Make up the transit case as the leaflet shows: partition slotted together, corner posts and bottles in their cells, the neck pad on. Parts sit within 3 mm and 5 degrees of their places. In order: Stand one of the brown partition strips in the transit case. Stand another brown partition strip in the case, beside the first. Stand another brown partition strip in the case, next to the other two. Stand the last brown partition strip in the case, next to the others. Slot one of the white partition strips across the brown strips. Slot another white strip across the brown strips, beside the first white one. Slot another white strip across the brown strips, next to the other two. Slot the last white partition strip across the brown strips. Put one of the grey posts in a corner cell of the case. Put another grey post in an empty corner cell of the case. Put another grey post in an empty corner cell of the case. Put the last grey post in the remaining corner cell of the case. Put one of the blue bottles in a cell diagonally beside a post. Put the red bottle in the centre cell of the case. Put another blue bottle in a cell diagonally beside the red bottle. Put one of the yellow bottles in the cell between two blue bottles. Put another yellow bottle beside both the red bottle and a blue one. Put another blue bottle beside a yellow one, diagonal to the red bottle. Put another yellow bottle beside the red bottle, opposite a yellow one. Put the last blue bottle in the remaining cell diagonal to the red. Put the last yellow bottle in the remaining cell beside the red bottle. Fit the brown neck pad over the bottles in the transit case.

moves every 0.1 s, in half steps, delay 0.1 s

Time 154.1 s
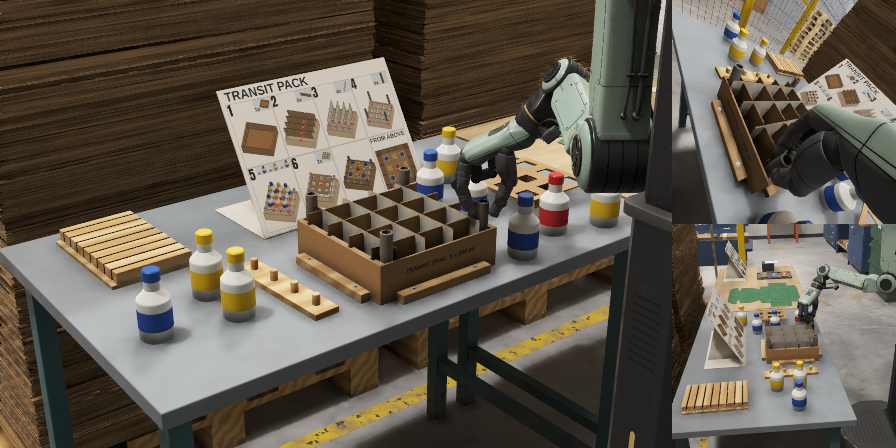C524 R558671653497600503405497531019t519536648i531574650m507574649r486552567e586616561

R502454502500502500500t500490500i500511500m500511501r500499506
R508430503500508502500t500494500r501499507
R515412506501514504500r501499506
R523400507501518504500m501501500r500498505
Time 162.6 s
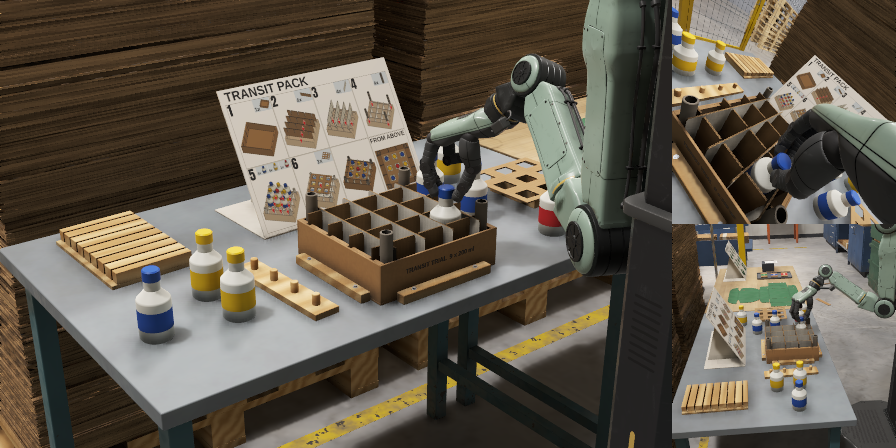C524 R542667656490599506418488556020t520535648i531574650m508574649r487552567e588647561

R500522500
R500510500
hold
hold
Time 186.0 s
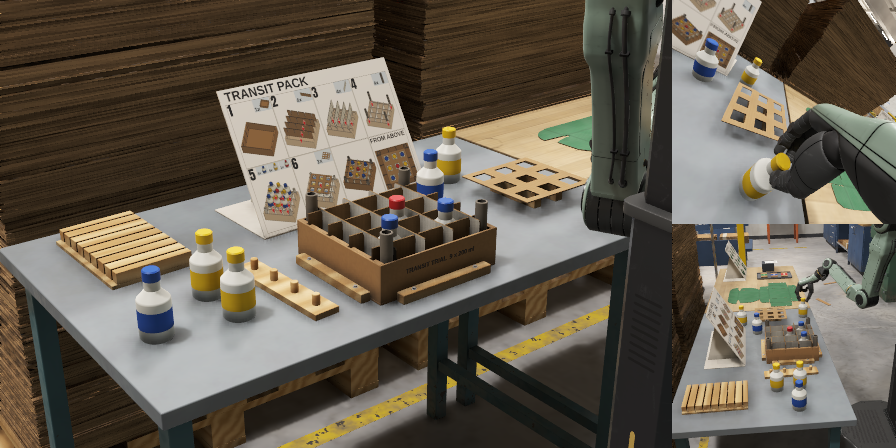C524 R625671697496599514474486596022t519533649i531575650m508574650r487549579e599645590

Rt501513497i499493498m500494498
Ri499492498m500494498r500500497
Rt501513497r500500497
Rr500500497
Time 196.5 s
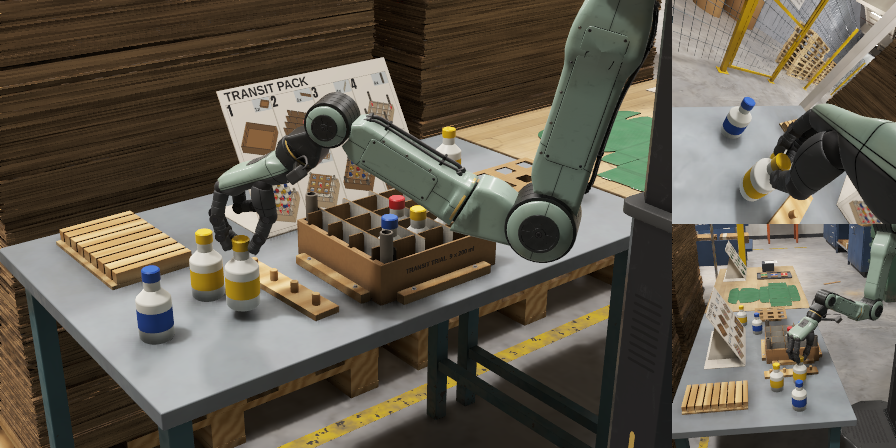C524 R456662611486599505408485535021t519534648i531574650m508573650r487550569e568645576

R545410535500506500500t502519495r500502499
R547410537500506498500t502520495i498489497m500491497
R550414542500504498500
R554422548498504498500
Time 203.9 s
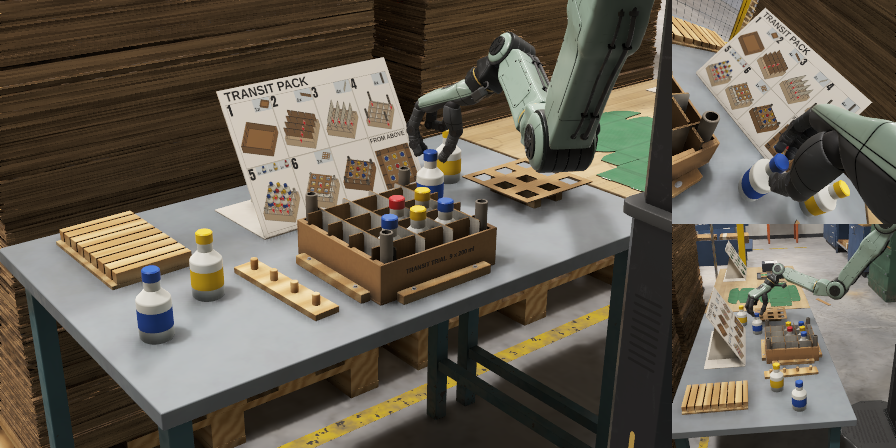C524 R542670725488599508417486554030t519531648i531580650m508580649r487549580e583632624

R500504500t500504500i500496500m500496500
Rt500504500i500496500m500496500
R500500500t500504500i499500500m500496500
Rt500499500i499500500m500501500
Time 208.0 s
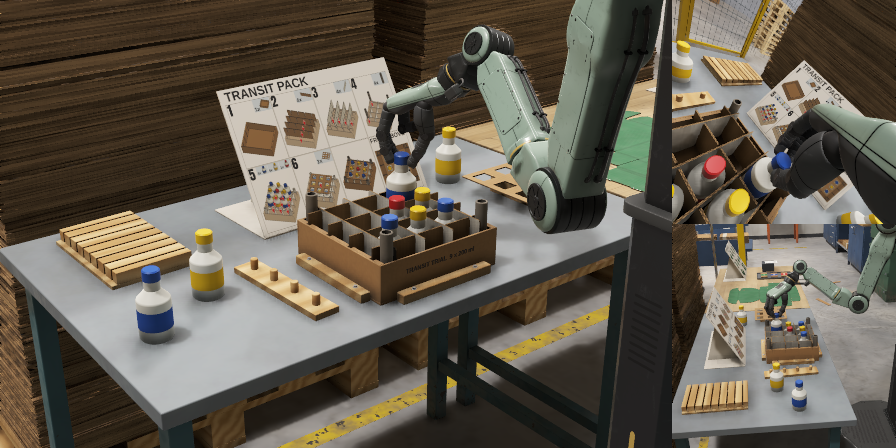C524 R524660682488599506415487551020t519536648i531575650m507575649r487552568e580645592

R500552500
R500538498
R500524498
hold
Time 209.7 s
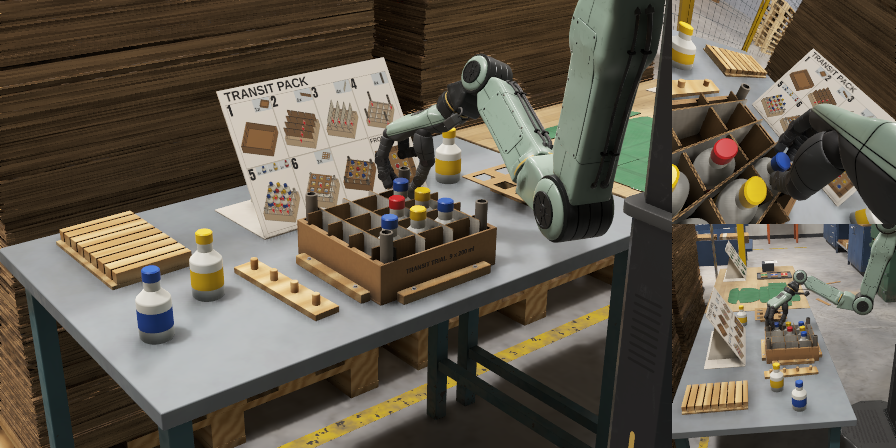C524 R524669682488599506415487551033t519530649i531582650m507581649r487551570e581645589

R485440490m501504500r500499506
R469436479r500498505
R442458465500498500500r500498505
R420488452
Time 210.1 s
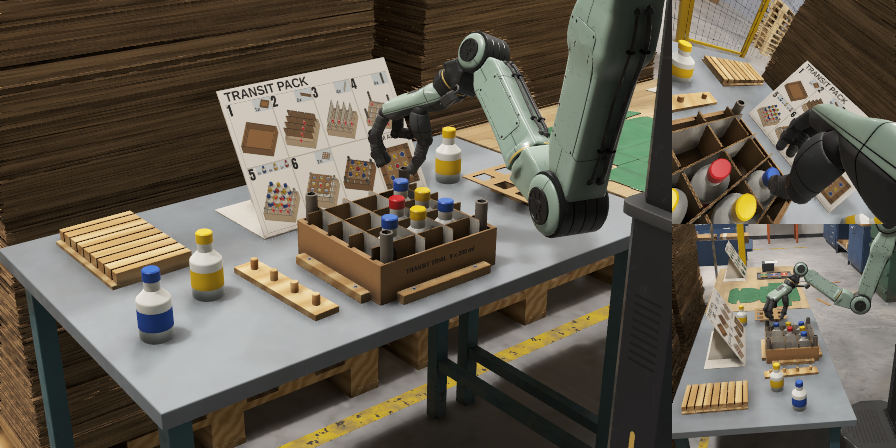C524 R519656678488599507415486551041t519526648i531586650m508587649r487549577e578645592

R411500445500498500500
R409500442
R411500443500498500500
R413500445
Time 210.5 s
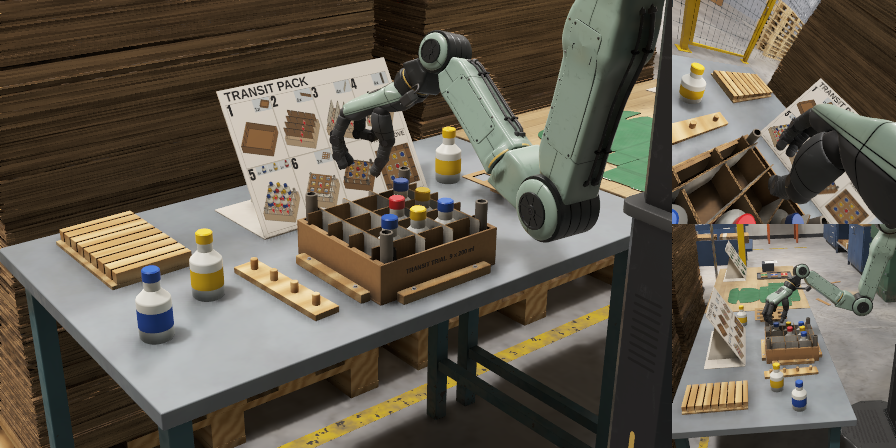C524 R499655666489599507414487550041t519526648i531586650m508587649r487548580e574645588

R411500445500498502500
R411500445
R411502445500496502500
R411504445
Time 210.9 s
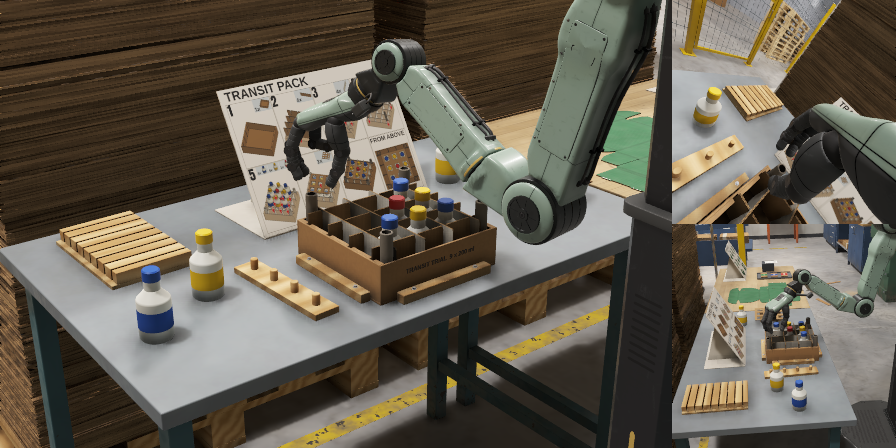C524 R479655654489599506414487549041t519526648i531586650m508587649r487548580e567644587

R413506445
R413508445
R413512445502498502500
R413514445
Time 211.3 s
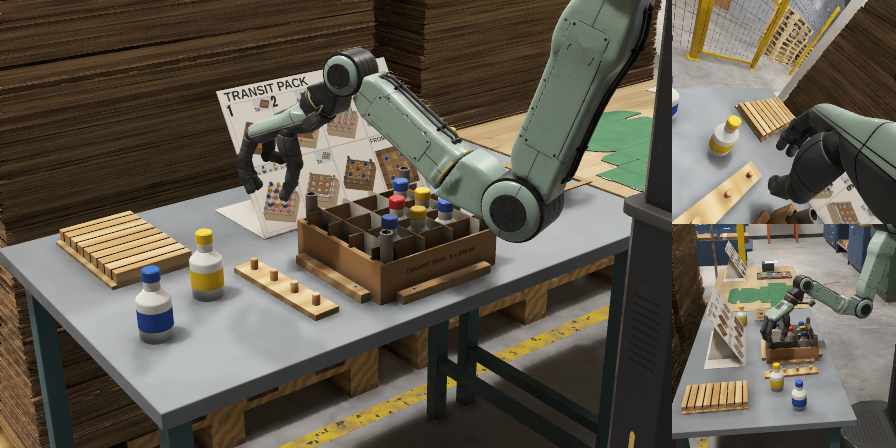C524 R459657642489599506413487548041t519526648i531586650m508587649r487548580e558642586

R415518447500498502500
R422518450
R441514463500498502500
R459512476
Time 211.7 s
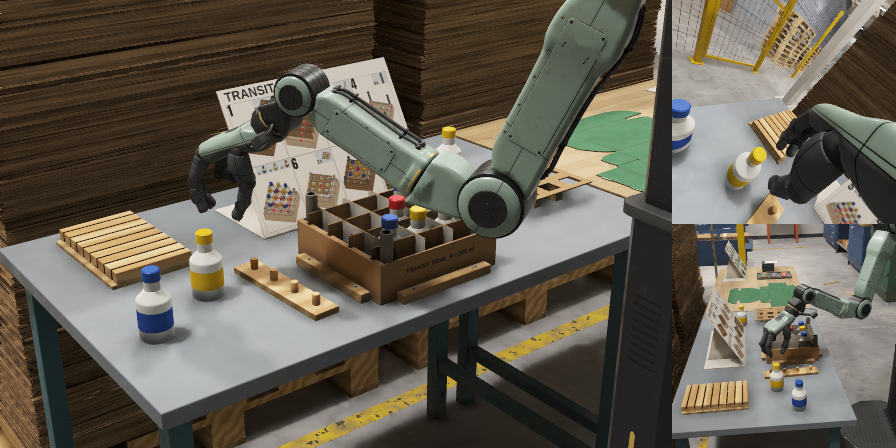C524 R443661631489599506413487547041t519526649i531586650m508587649r487548580e551640585

R481506489
R496502497
hold
hold
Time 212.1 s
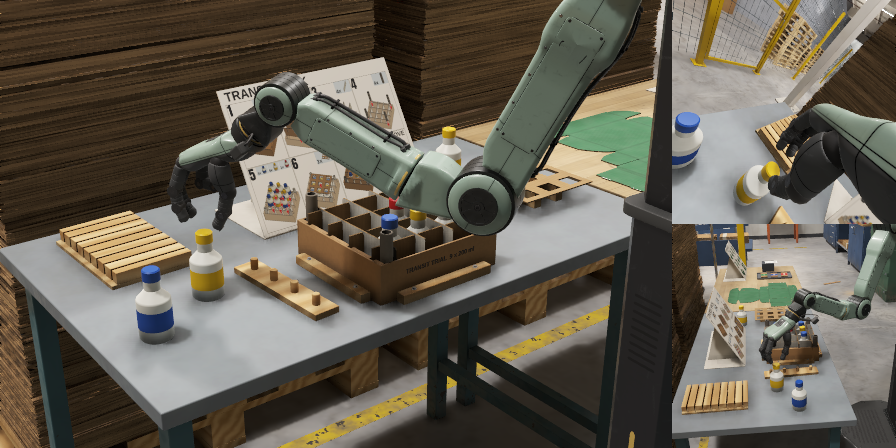C524 R437662628488599506412486546041t519526649i531586650m508587649r487548580e548639584

R502510500t501503500i499497500m500497500
R504522501500498500500t501505500i499495500m500496500
R504528501m500496500
R502528500t500504500i500496500m500496500
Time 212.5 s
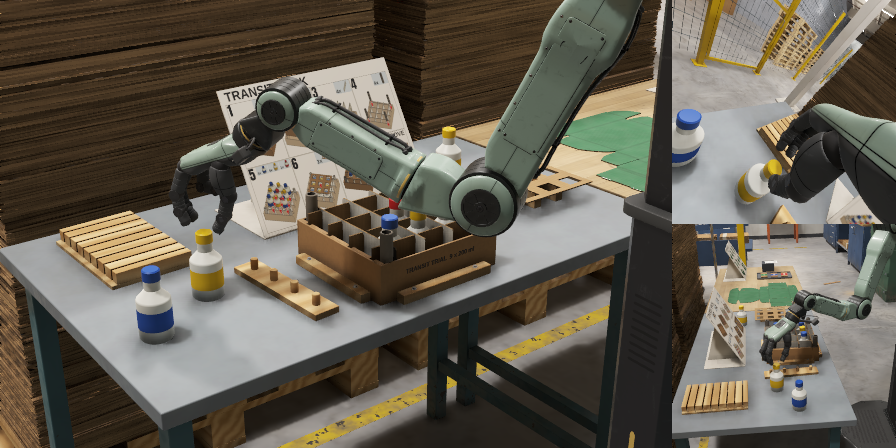C524 R438665628488599506412486546036t519529648i531584650m508585649r487548580e549639584

R500526500t500503500i500496500m500496500
R498520500t500503500i500496500m500496500
R500512500t500504500i500496500m500496500
Ri500495500m500496500
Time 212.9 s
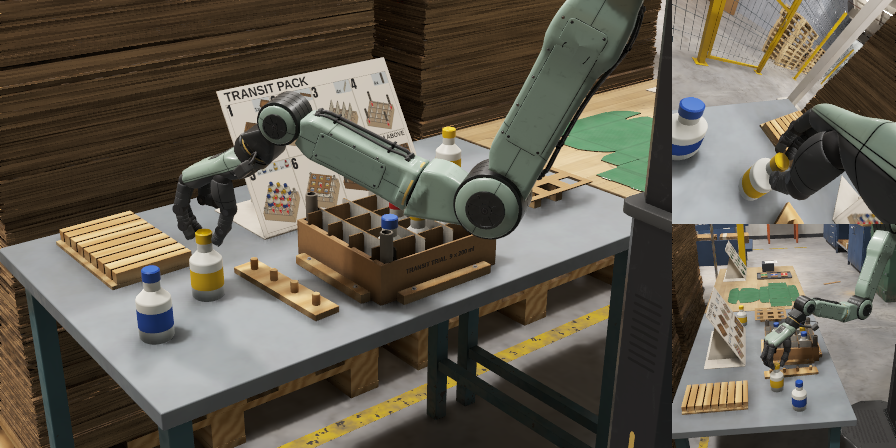C524 R438671628488599506412486546026t520533649i530578650m508579649r487548580e551640584

Rt500504500i500501500m500496500
Rt500499500i500501500m500495500
Rt500503499i500497499m500499499
Rt500510497i499492498m499496498r500500497
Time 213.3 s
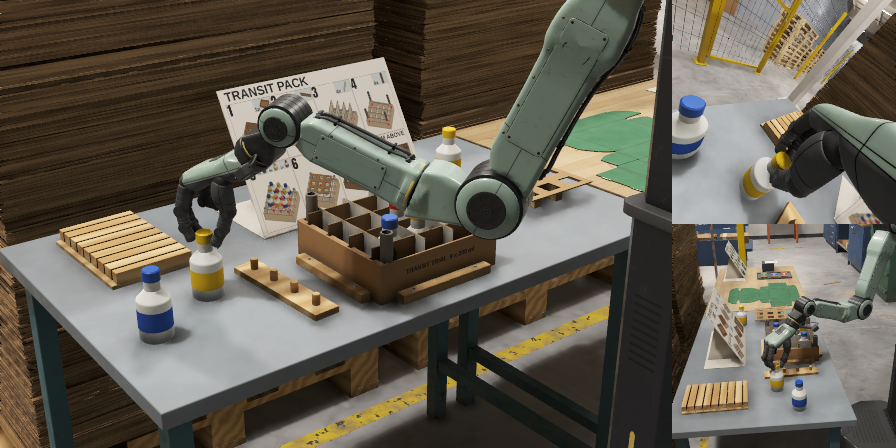C524 R438671628488599506412486546024t520534649i531578650m508576650r487548580e551640584

Rt501512497r500500496
Rt501513497m500495498
Rt501513497i499493498m500495498r500500497
R502494500r500500497
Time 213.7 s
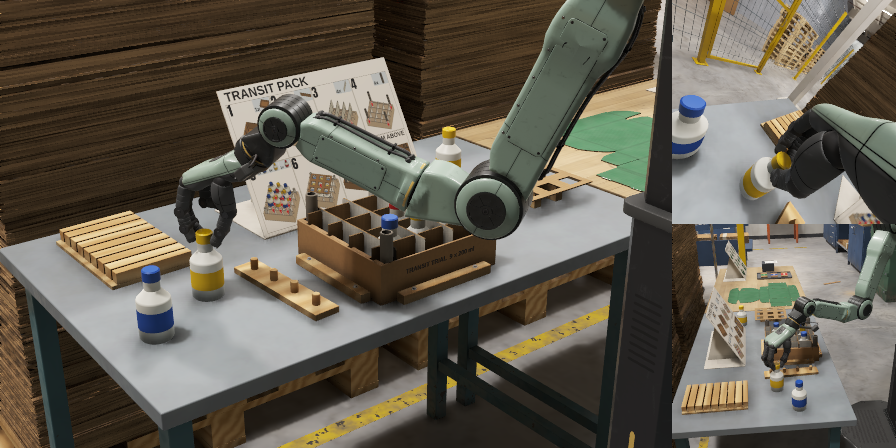C524 R438671628488599506412486546021t520536648i531577650m508576649r487548575e551640584

R506478503i499492498r500500497
R514456504t501513496m500494498r500501497
R529432508t502515496i499491498r500501497
R542416514500498500500t502517495i499490497m500493497r500501497
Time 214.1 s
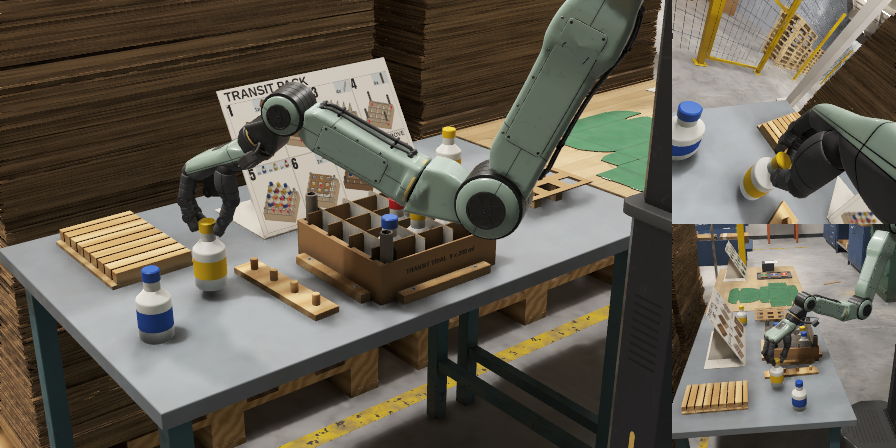C524 R441662629487599506412486546021t520536648i531576650m508575649r487549571e551640584

R550410517t502518495r500501497
R558414521t502519495i498490497m499492497
R568424522500498498500r500501498
R577436525
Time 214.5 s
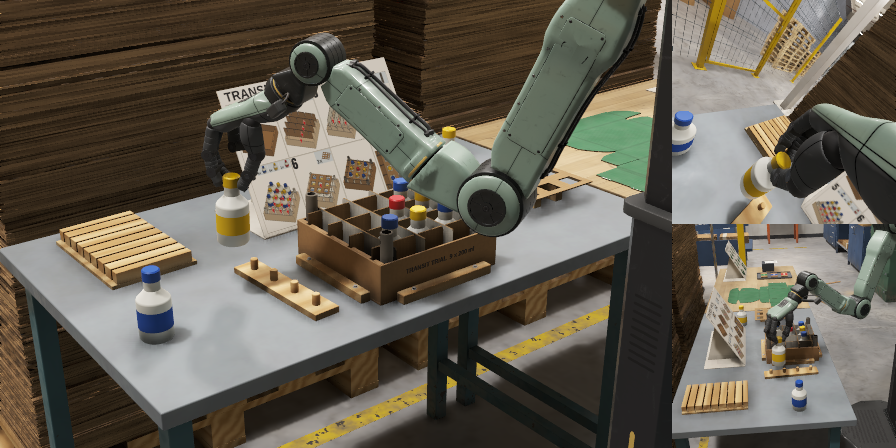C524 R454644633487599507412485544020t519536649i531576650m508575649r487550568e553640587

R589454529
R596472532498498498500
R598488533
R600502533498498498500
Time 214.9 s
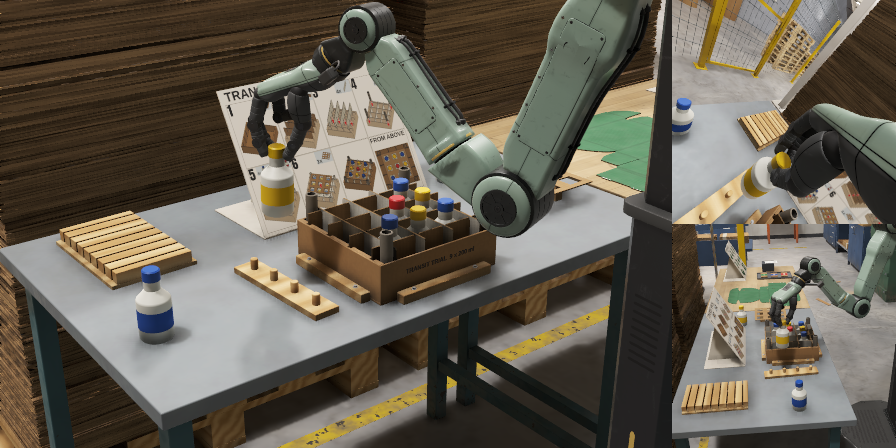C524 R475637640487599507411485543020t519536649i530576650m508575649r487551568e561642589

R600512533
R598516533500498498500
R594522532
R587526529
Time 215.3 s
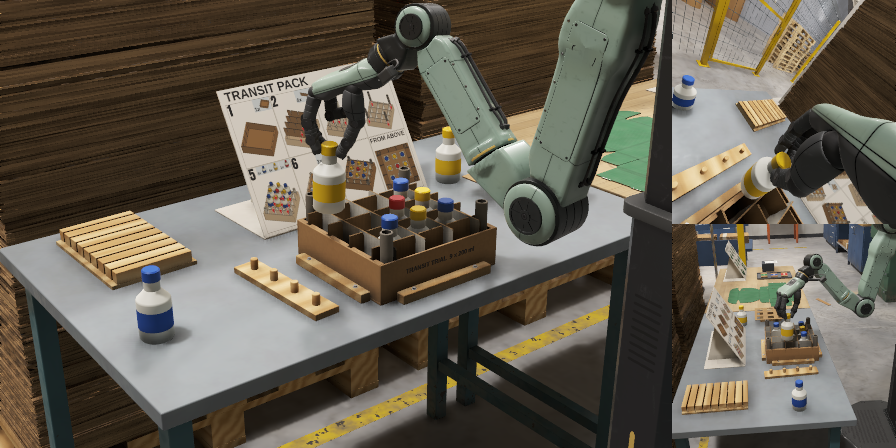C524 R496640647487599506410485542020t520536649i530576650m508575649r487551568e573645586

R568524522
R544518515
R521510507
hold
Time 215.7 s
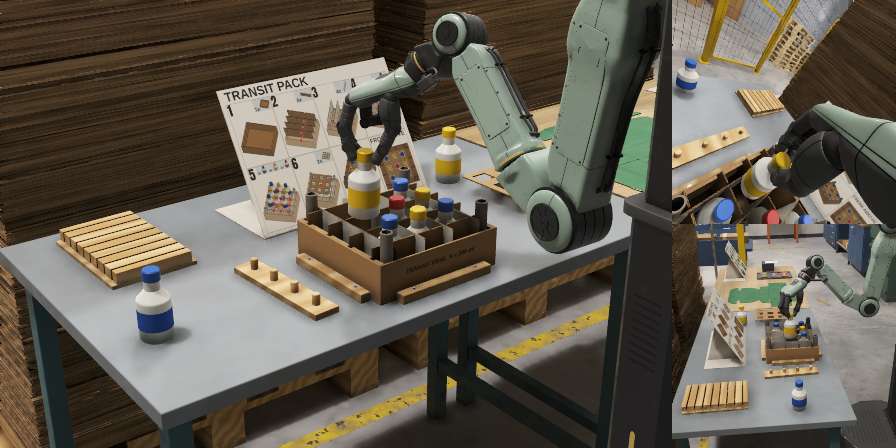C524 R507644650487599506410486542020t520536649i530576650m508575649r487551568e579646582

hold
R500498500
hold
R502502502496498499500
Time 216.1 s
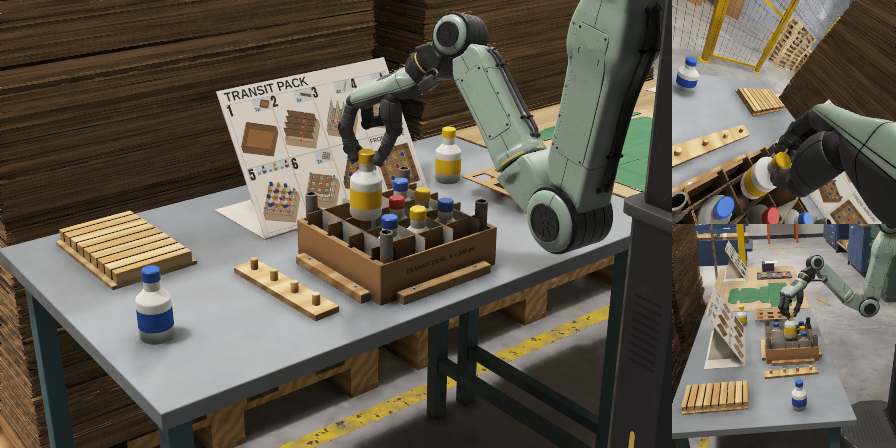C524 R507644650488599506410486542020t520536649i530576650m508575649r487551568e579646582

R504508503494498497500
R502516502
R502522500498500498500
R502528498
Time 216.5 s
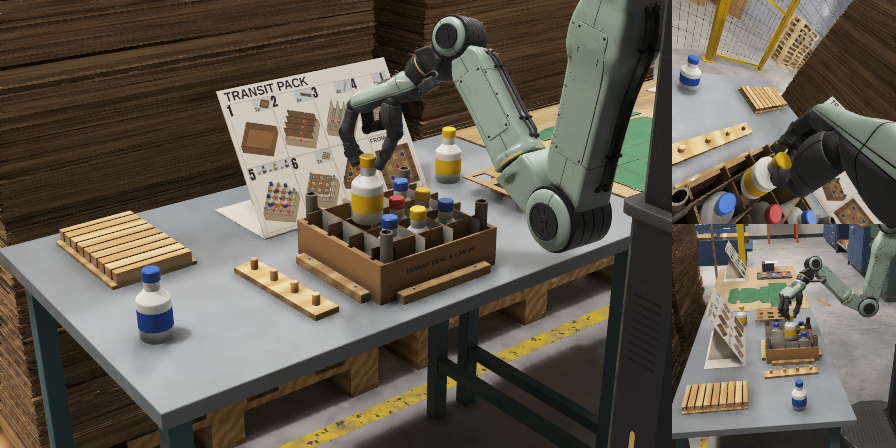C524 R507648651489599503410489542020t520536649i530576650m508575649r487551568e579646582

R500534500
R500546500
R500560500
R500564500
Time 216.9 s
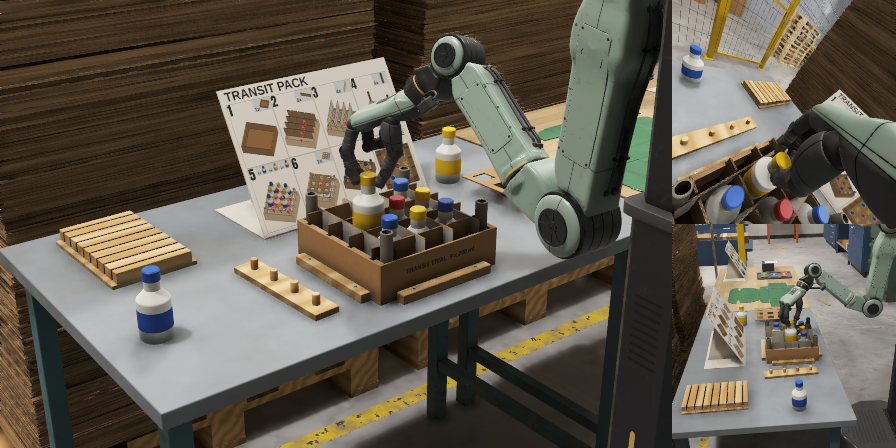C524 R507659651490599503410490542020t520536649i530576650m508575649r487551568e582647577

R500560498
R500544498
R502528498
R500512500
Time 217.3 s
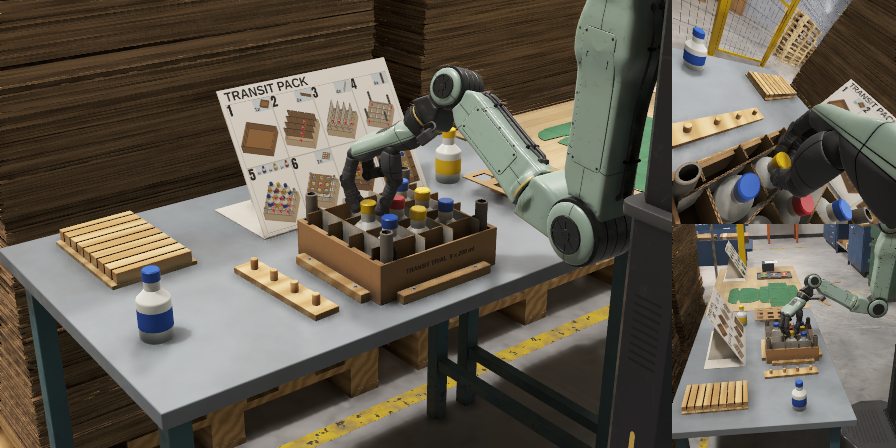C524 R507669651490599503410489542020t520536649i530576650m508575649r487551568e585647573

hold
R500498500
hold
Rt501514496i499492498m500495498r500501500
Rt500505499i500497500m500498500
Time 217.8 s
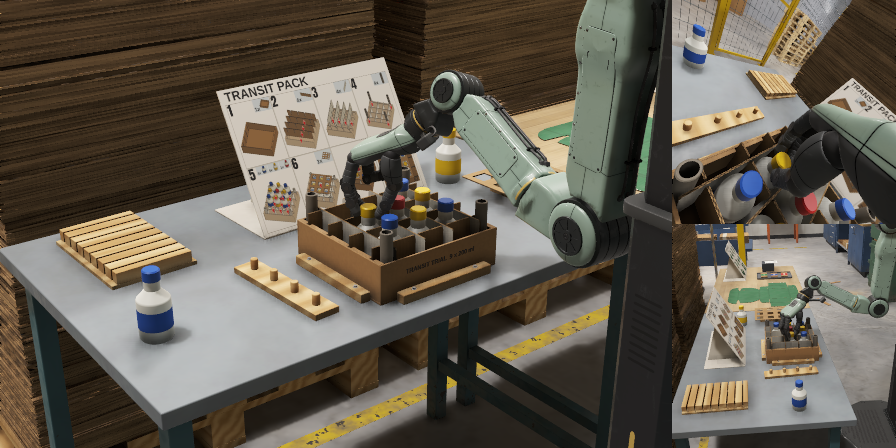C524 R507670651490599503410489542020t520536649i530576650m508575649r487551568e585647573

Rt500499500i500501500m500501500r500499500
Rr500499500
R500498500
Rt500499500i500501500m500501500
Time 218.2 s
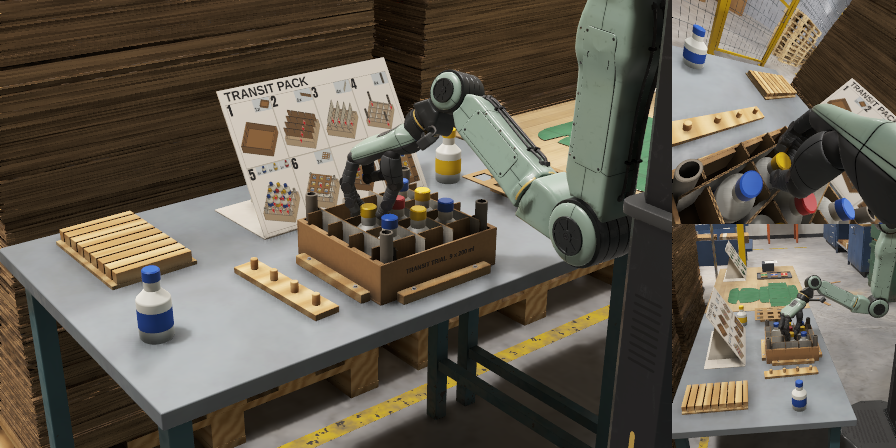C524 R507669651490599503410489542024t519534649i531578650m508576649r487550568e585647573

Rt500498500i500503500m500503500
Rt500493500i500507500m500508500r500499503
R500496500t500492500i500508500m500509500r500499506
R500476500r500500508
R498454498r500499507
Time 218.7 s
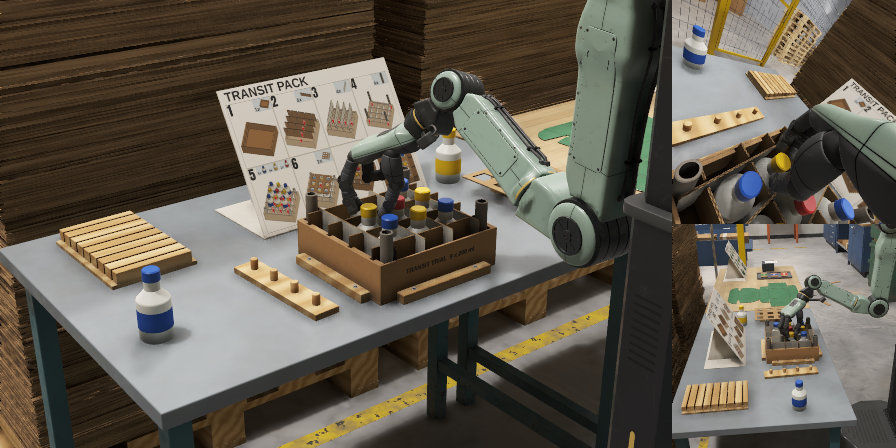C524 R507668651490599503410489542039t519527649i531585650m508585649r487549572e584647573

R491430495r500499506
R478420485
R450446466500502502500m501500500
R423480448r500500501
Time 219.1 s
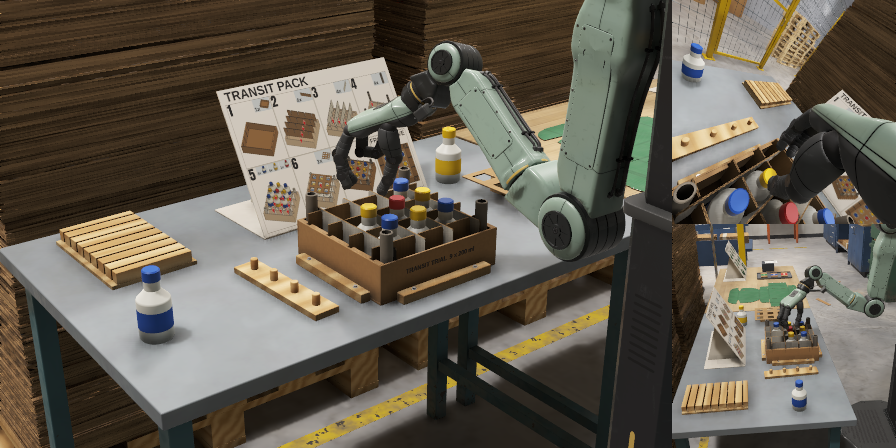C524 R504653648489599504410488542042t519525649i531587650m508586650r487548579e580647579

R408496438
R408500438500502500500
R410500438
R408500438502500502500
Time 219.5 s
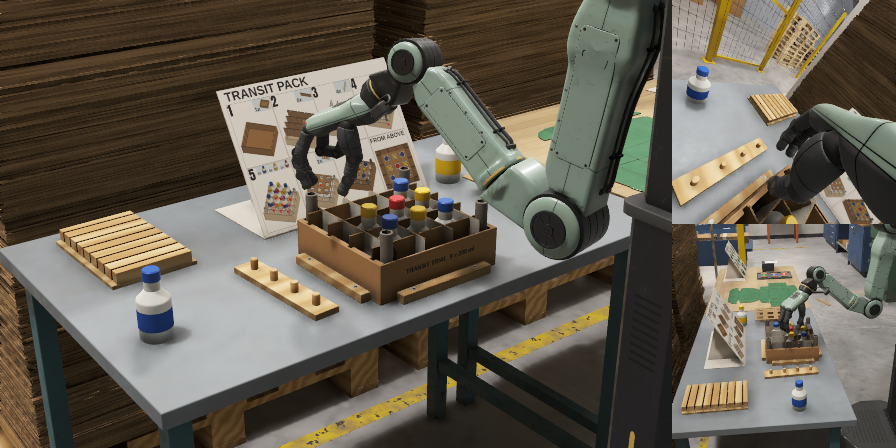C524 R484652635489599504411489544042t519525649i531587650m509586650r487548580e574646579

R410502438502500502500
R410500438
R408502438500502502500
R408506440
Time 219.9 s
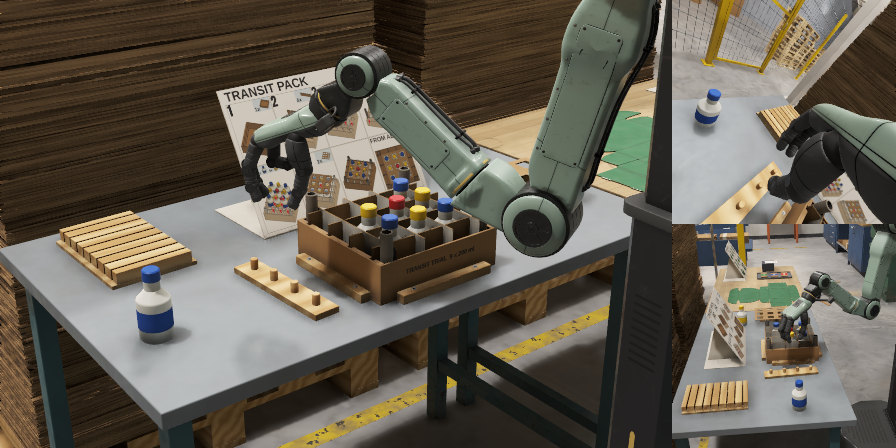C524 R463652621489599505411488544042t519525649i531587650m509586650r487548580e563644579

R410510440
R412514439501500504500
R412518439501502504500
R412522441
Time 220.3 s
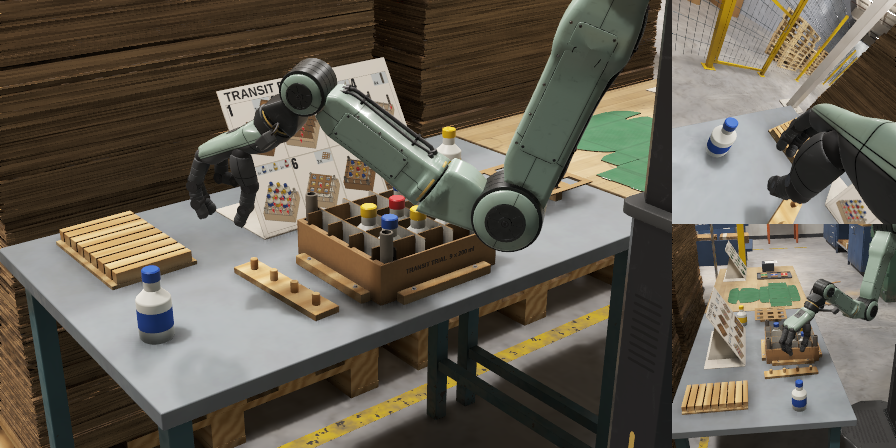C524 R445654609488599505412487545042t519525649i531587650m509586650r487548580e554642578

R413528443
R421530448502502502500
R439524459
R460518472
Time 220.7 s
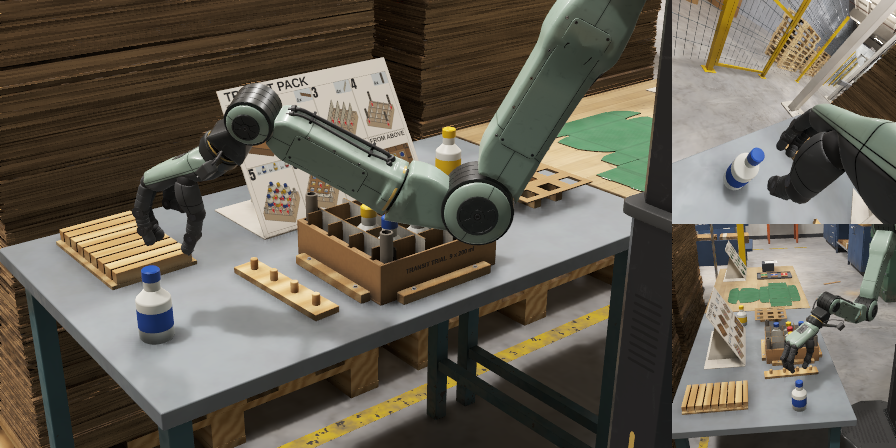C524 R424661595488599506412487546042t519525649i531587650m509586650r487548580e540636573

R482510487
R496502499
hold
hold
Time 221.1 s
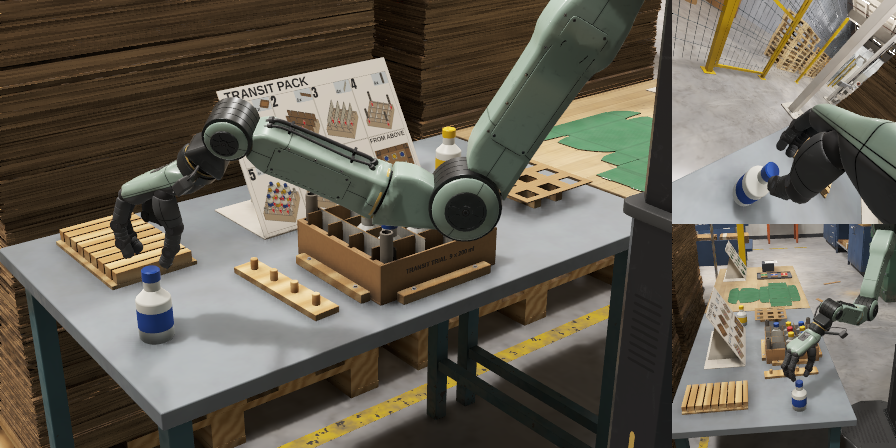C524 R421662593487599506412486546042t519525649i531587650m509586650r487548580e538635573

R502514500t500503500i500497500m500499501
R502526498t500506500i500494500m500496501
R502528498i500494500m500495500
R500526500t500505500i500494500m500494500
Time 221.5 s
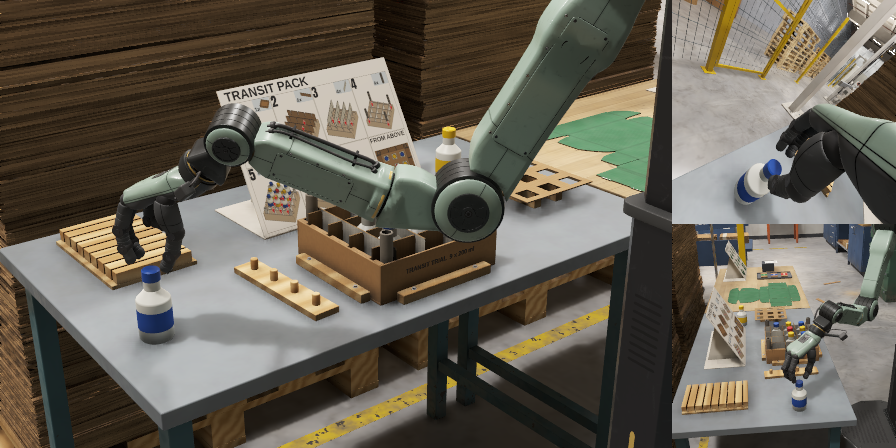C524 R421666593487599506412486546035t519529649i531583650m509584650r487548580e540636573

R502526500t500505500i500494500m500494500
R502522500t500505500i500494500m500494500
R500512500t500505500i500494500m500494500
Rt500499500i500499500m500494500
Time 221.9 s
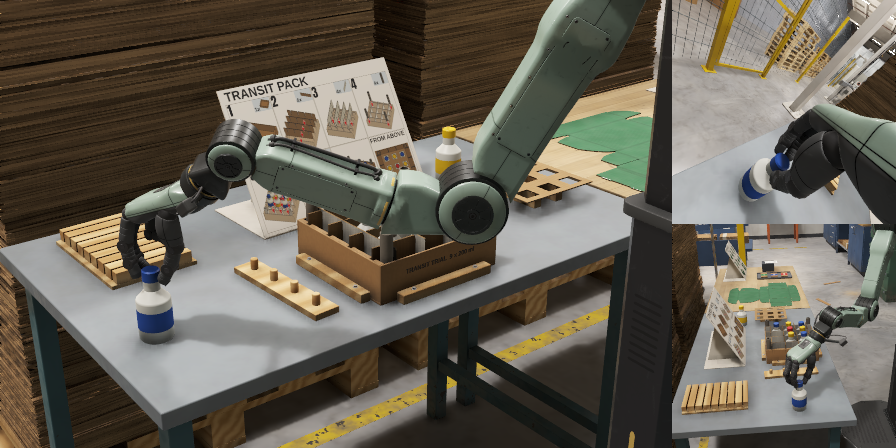C524 R421671593487599506412486546024t519534649i531577651m509577650r487548580e541636573

Rt501504499i499496499m500498499
Rt501512496i499493497m499496497r500500497
Rt502520494i499490497m499493496r500500496
Rt501515496i499493498m499495498
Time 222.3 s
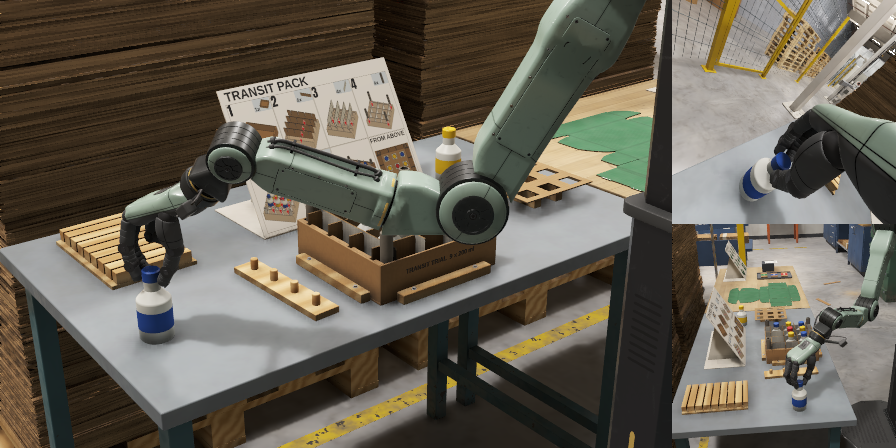C524 R421671593487599506412486546021t519535648i531575650m508575649r487549577e541637573

Rm500495498r500500497
Ri498492498r500500497
Rt502513497r500500497
Rr500500497
Rr500501497
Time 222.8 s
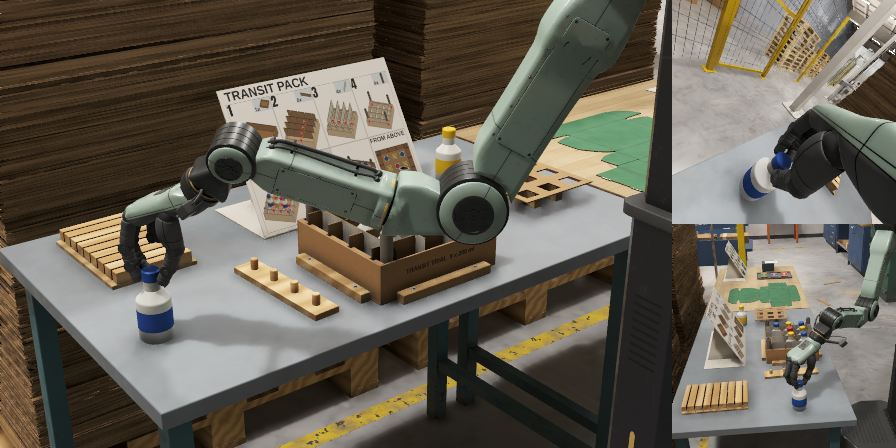C524 R421671593487599506412486546021t519535648i531575650m508575650r487549573e541637573

R502498500
R505482505500502500500r500501497
R512460512500504500500
R526438526500510500500t502515496i499491497m500494498r500501498
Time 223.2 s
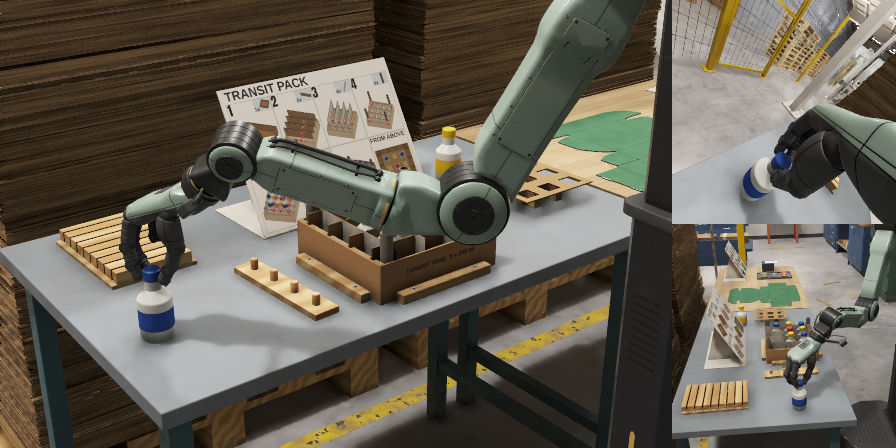C524 R422668593487599506413486547021t519535649i531575650m508575649r487550569e541637573

R541426538500516500500t502517495i499490497m500493497r499502499
R546420543500518500500t502519494i498489496
R548420545500518498500r500501499
R554426546500520498500
